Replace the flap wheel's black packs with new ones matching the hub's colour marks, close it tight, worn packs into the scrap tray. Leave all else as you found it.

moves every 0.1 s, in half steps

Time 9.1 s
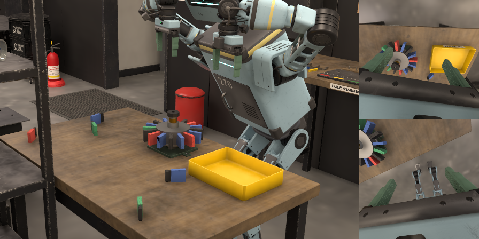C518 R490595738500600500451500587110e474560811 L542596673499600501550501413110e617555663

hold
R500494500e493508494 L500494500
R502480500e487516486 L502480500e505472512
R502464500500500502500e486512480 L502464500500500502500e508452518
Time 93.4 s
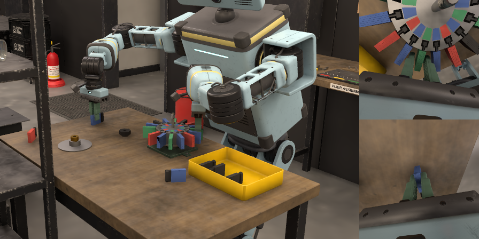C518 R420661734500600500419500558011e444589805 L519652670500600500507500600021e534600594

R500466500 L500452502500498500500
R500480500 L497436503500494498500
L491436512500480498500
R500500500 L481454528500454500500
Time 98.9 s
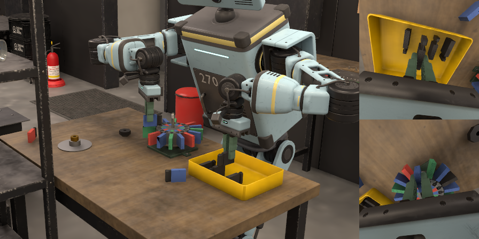C518 R477638665500600500468500595011e430590726 L540646605500600500435500576011e611591575

hold
hold
R500508500 L500518500
R500518500 L500538500
R500528500 L500552500
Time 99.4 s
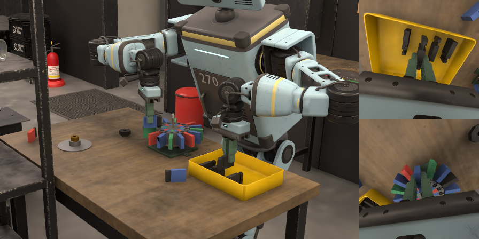C518 R477640665500600500468500595011e430591726 L540650605500600500435500576011e611593575

R500534500 L500552500
R500538500 L500542500
R500542500 L500528500
R500542500 L500518500
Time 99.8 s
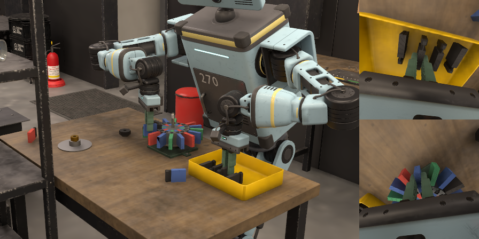C518 R477648665501600500468500595011e431596726 L540659605500600500435500576011e611596576

R500538500 L500512500
R500526500 L500508500
hold
hold
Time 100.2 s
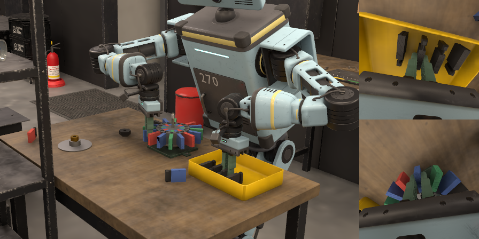C518 R477652665501600500468500595011e431598727 L540660605500600500435500576011e611597576

R500500500500500500500 L500494500
hold
hold
hold
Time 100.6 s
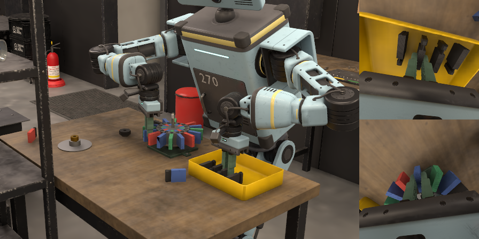C518 R477652665501600500468500595011e431598727 L540660605500600500435500576011e611596576

L500494500
hold
hold
hold
hold
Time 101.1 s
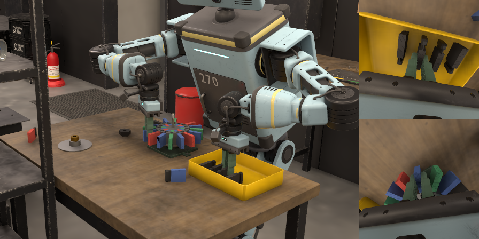C518 R477652665501600500468500595011e431598727 L540659605500600500435500576011e611596576

R500500500500500500511 L500506500500500500511
hold
hold
hold
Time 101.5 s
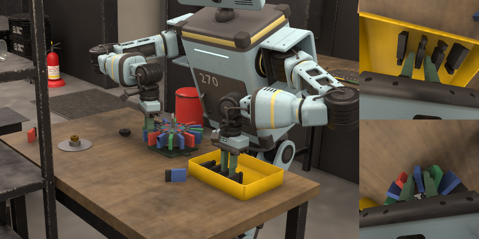C518 R477652665501600500468500595022e431598727 L540660605500600500435500576022e611596576

R500488500 L500488500
R500468500500500502500 L500470498
R496450501500504502500 L498448501500498500500
R489436503500506500500 L492430508500494500500
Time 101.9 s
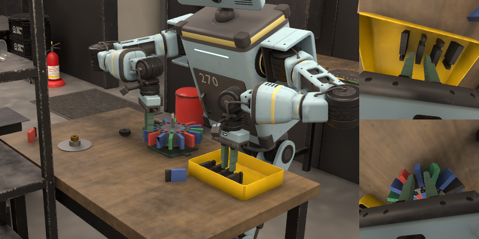C518 R477646665500600500469500595022e431595726 L540653605500600500435500576022e611594575

R467444506500518500512 L478432532500484500500
R437470513500534500500 L458450562500468500500
R409496518500548498500 L439468586502454499500e376506485
R389506522500558498500 L428474599502444500500e351506496
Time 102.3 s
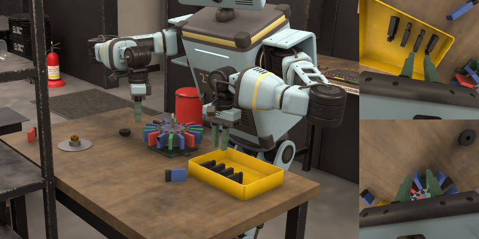C518 R464638667500600500493500600034e428591735 L532642617500600500420500560022e594594573

R379512523500562500500 L426476605500440500500e339506509
R379514523500564502500 L428478608502440500500e338504528
R381512524500564502500 L426478607502440500500e345498544
R379512523500564500500 L426478607502440500500e354492558
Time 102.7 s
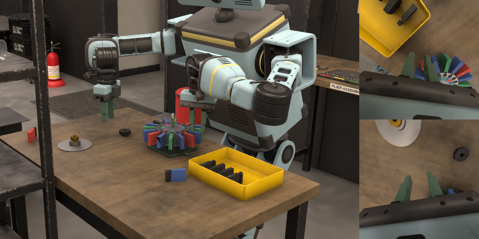C518 R438641673500600500540500592034e426592749 L515636640500600500402500519022e559594578

R379512523500564500500 L427478610502440500500e366480567
R379512523500564500500 L428478608502440500500e380456575
R379512521500564502500 L426482605502442500500e395458583
R379512521500564502500 L426488605502442500500e405476592
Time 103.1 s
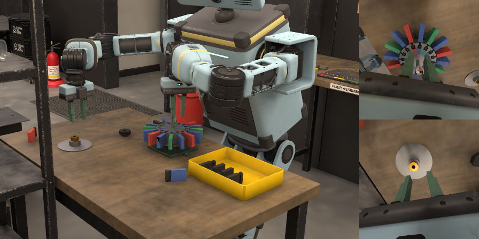C518 R411644678501600500579499561034e426592753 L499632664500600499403500474022e531587595

R379512521500564502500 L428508606502442500500e416496597
R379512521500564502500 L432536600502444500500
R386510519500560502500 L448550578502458500500
R399512516500554502500 L470550544502476500500
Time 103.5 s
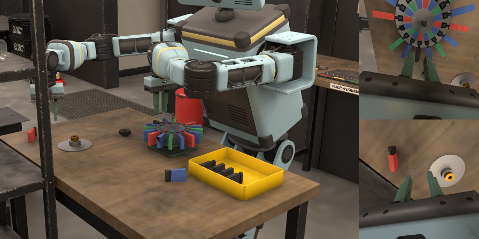C518 R384647684501600500599499517034e426592748 L485638685501600500421500439022e516589615

R415514510500544502500 L485542517501488502500
R443526506500530502500 L495524505501494502500
R470530503500516502500
R488518499
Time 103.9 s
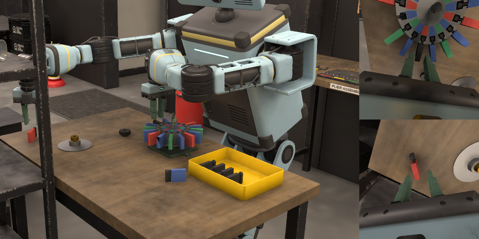C518 R371652686501600500600499492034e427594739 L483643687500600500425500434022e515592617

hold
L500500500
hold
hold
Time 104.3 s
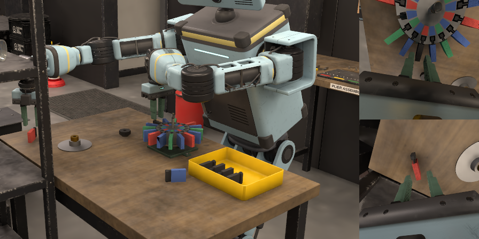C518 R371652686500600500600500492034e427594738 L483643687500600500425500434022e515592617

R494518499500502500500 L500508502
R490538500 L500518502
R492548498 L500526500
R496542499500500500466 L500528500
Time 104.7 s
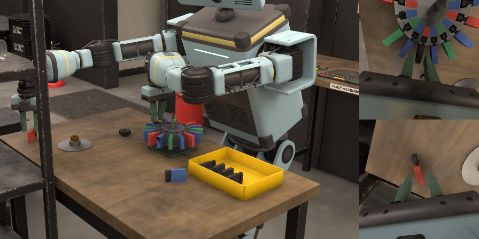C518 R369659686500600500600500491034e429597734 L483647688500600500424500434022e515594618

R500526500 L500528500
L502526500
L500516500
hold
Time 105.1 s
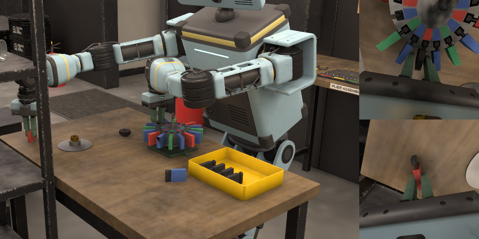C518 R369662686500600500600500491011e429598734 L483652688500600500424500434022e516597618

hold
L501500502500502500478
hold
L500500500
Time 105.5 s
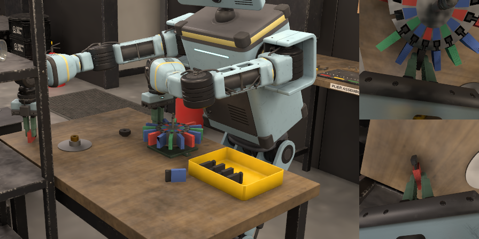C518 R369662686500600500600500491011e429598734 L483652688500600500424500435011e516597618

hold
hold
hold
R502474500500498500500e493482511 L500478500
R510448500500490500500 L500456500
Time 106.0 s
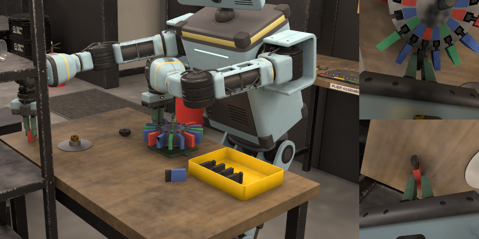C518 R369660686500600500600500492011e429597735 L483651688500600500424500435011e515596618

R532444502500470500500 L500444500
R555458503500448500500 L500442500e495462503
R575470504500426500500 L500436498
R592478502500410498500 L503438497
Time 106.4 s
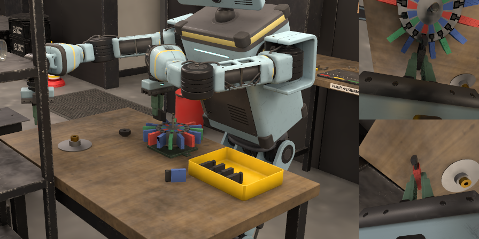C518 R380650686499600500596501529011e426593748 L483638688499600500424500435011e515589617

R602486503502400499500e498494559 L510444486499506498500
R605486501500396498500e500492551 L519440472498512500500
R607486502500394498500e502494542 L539450444500524500500
R607482502500394498500e502494532 L558468416500538500500
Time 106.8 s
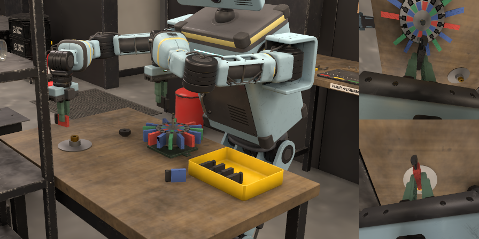C518 R403647687499600500548501587011e426592760 L488626681500600500418500443011e518583611

R607484502502394499500e502494523 L571490398500546500500e573502405
R607484502502396499500e502494515 L574504395498550500500e589488401
R605484501500396498500e500494508 L574514395499550498500e602490406
R605484501500394498500e500496500 L576520395499548498500e610510414
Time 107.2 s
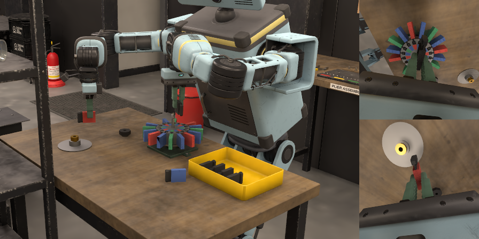C518 R426643687500600500472500596011e427590764 L503625659500600500403500476011e537581590

R607486502500394498500e498496491 L576524395499548498500e623524421
R607484502500394500500e498494483 L576524395498550500500e632524434
R605484501500396500500e496496474 L575526397498548500500e644520445
R605484501502396499500e497496462 L573526397498548500500e653518458
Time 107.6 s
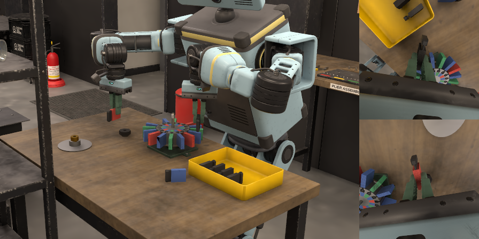C518 R449639687499600500411500546011e426589761 L520630636500600500401500513011e566586575

R605484501502396499500e498494452 L573524397498550500500e658512478
R605484501500396498500e498494444 L576524395499550498500e662508493
R601486500500398500500e500496436 L576524395499548498500e659502509
R597488501500404500500e503496429 L573524397498548500500e648496525
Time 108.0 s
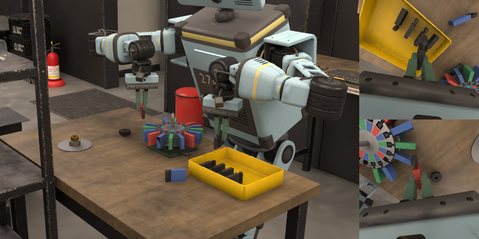C518 R472636688500600500405500469011e426588749 L536636613500600500412500548011e602588573

R574500502500426500500 L570524400498548500500e633496535
R543520502502456499500 L569526404499548498500e612494540
R518522500500480498500 L551530428498536500500
L531536458500522500500
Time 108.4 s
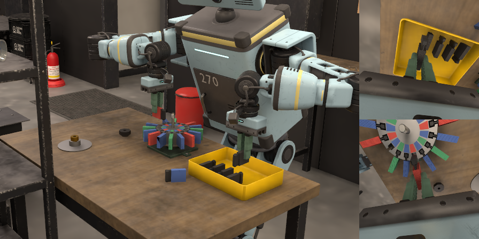C518 R483638688500600500424500435011e427590740 L550642593500600500432500573011e626587581

R500502500 L513526481
L504512493
hold
L500500502500502500500
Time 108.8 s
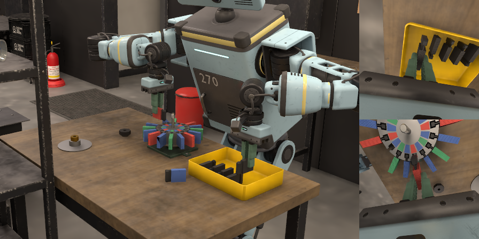C518 R483639688500600500424500435011e427590740 L552646591500600500435500576011e629587582

hold
hold
R500504500 L500514500
R502512499 L500532500
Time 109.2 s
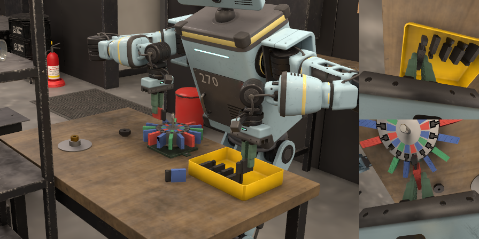C518 R483639688500600500424500435011e427590740 L552647591500600500436500577011e629587582

R502524499 L500548500
R500534500 L500554500
R498540500 L502546500
R500542500 L500532500
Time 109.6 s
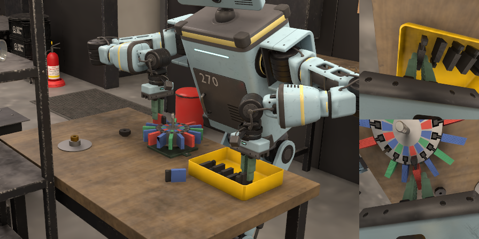C518 R484645688500600500424500435011e427595741 L552657591500600500436500577011e628590582

R500542500 L500522500
R500542498 L500516500
R500530498 L500508500
hold
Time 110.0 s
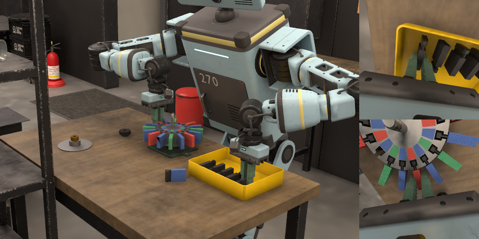C518 R484652688500600499424500435011e428599741 L552661591500600500436500577011e627591581

hold
R500500498500500500500 L500496498
hold
hold
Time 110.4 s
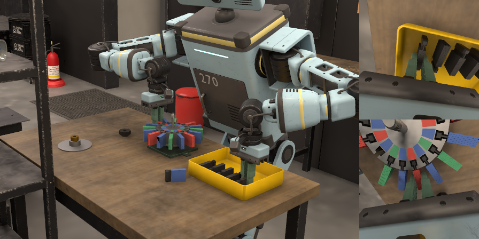C518 R484652688500600500424500435011e428599741 L552660591500600500436500577011e628590581

hold
hold
R500500500 L500496500
hold
hold
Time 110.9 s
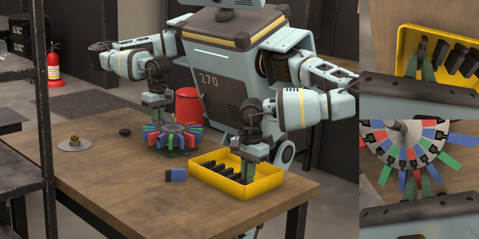C518 R484652688500600499424500435011e428599742 L553660591500600500436500577011e628590582

hold
R500500500500500500511 L500500500500500500511
L500504500
hold
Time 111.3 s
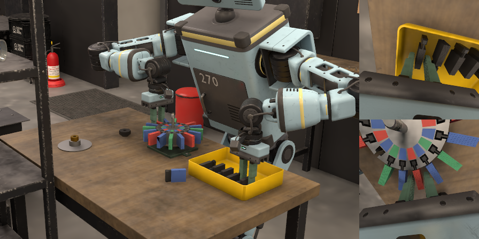C518 R484652688500600500424500435022e428599741 L553660591500600500436500577022e628590582

hold
hold
R500490500 L500488500
R500476498502500500500 L500468500
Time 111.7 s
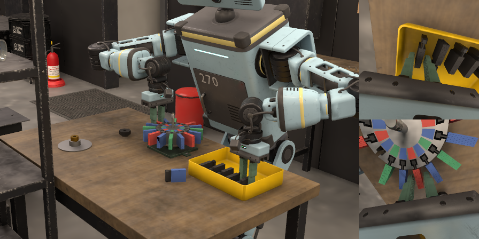C518 R484650688500600500424500435022e428598741 L553658591500600500436500577022e628590582

R500462498 L496448501
R500458500 L491432502500502498512
R500468500 L473442510503510497500
R500486502 L444466517503518495500
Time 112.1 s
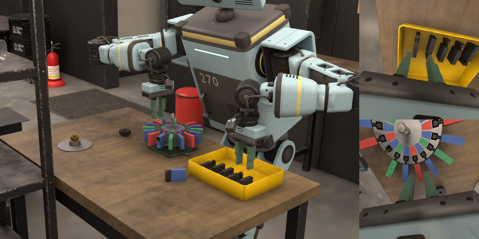C518 R484643688500600500424500435022e427594740 L548646592501600501440500580034e625589580

L418488525506526491500
L397502532507534489500
L386508537507538489500e348524474
L385510539505540489500
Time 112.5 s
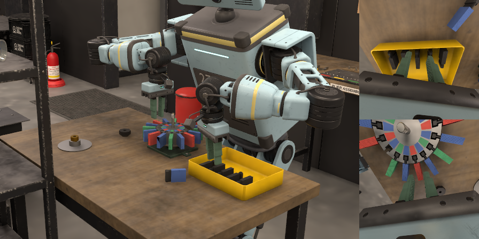C518 R484643688500600500424500435022e427593740 L525646599511599504463500593034e597595573

L390510536503538488500
L397514532503534488500
L419520525502526490500
L453530515501518496500
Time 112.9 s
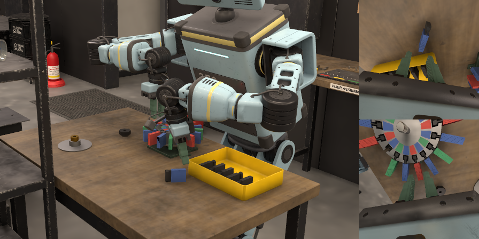C518 R483643688500600500424500435022e427593740 L506650606520598503485500599034e568598576

L480526507500508500500
L495512503
L500502500500500500500
hold
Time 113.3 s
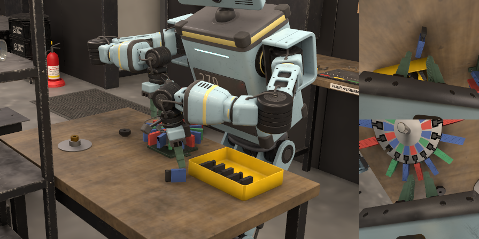C518 R484643688500600500424500435022e427593740 L504652606520598502487500599034e565600577

hold
L500506500
L502514500500498500500
L504524501
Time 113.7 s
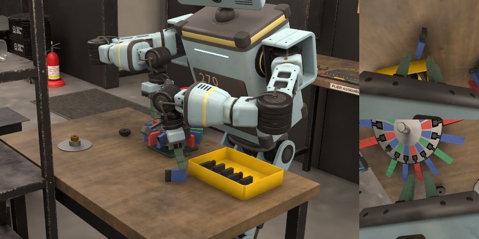C518 R484643688500600500424500435022e427593740 L504654606520598502486500599034e565601577

L502530500
L500532500
L500532502
L500524502
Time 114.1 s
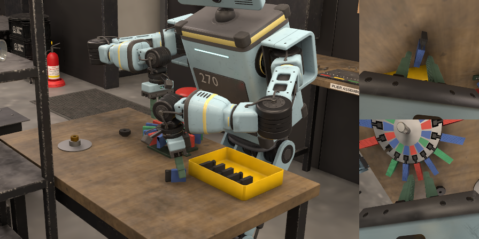C518 R484643688500600500424500435022e427593740 L505661606520598503486500599034e566604578

L500510500
hold
L500500500500500500466
hold
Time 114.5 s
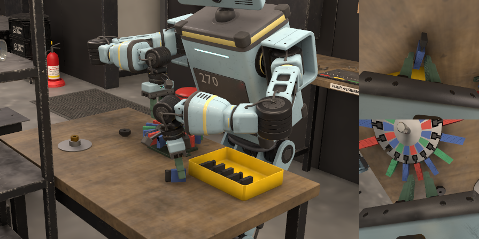C518 R484643688500600500424500435022e427593740 L505662606520598502486500599017e566605578

hold
hold
hold
hold
R470500495500500500538 L500472500e501480494
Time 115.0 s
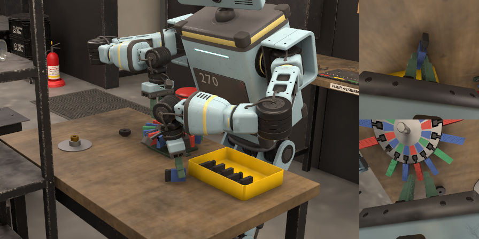C518 R483643688500600500424500435022e427593740 L505661607520598503486500599011e566605578

R439500489 L500442502500498502500
R413500486 L500428516500494502500
R395504484 L500430539500488500500e486470499
R387506482 L502438575500476498500e471458501
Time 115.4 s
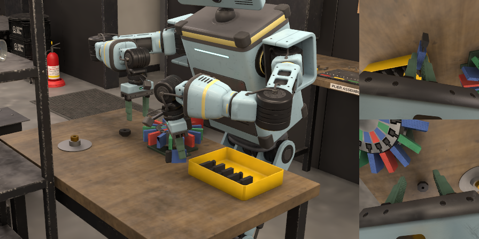C518 R462643684500600501424501435060e426592751 L505646613519598504479500598011e564598577

R386508480 L502446606502466499500e459462508
R387510480 L505452621502460500500
R387512480 L503454627502458500500
R387514482 L505458627502458499500
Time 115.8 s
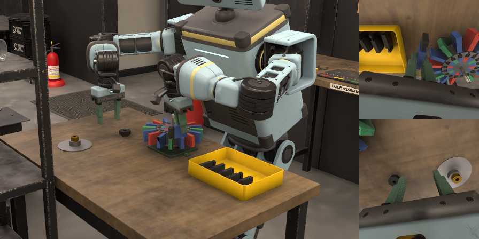C518 R437646680500600501424501435060e426592756 L506636639517598509451500587011e553592580

R387512480e499496496 L505458629502460499500e427478537
R389514481e500496485 L503458629502458500500
R398516481e500500477 L503458629500458500500
R427526486 L505466629502458500500
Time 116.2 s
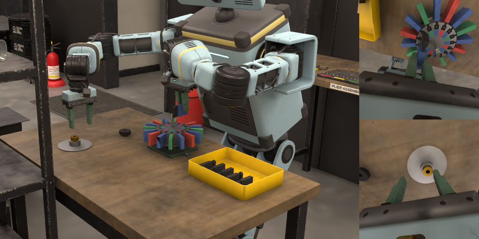C518 R414650677500600501424501435060e426592753 L507627668513598514427500568011e537586590

R457534491 L505480627502458499500
R483524496 L502514614502462499500
R497508497 L501546593502470500500
L502560558502480500500
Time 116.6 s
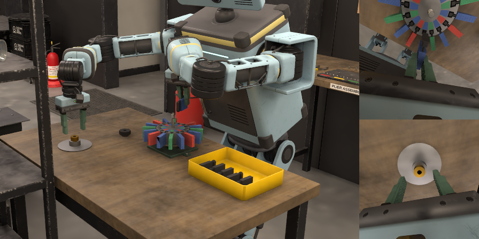C518 R410654676500600501424500435060e426594751 L508632690510598517412500548011e522586605

R500500498500502500500 L501558527502490500500
R500500498 L500536508
hold
hold
hold
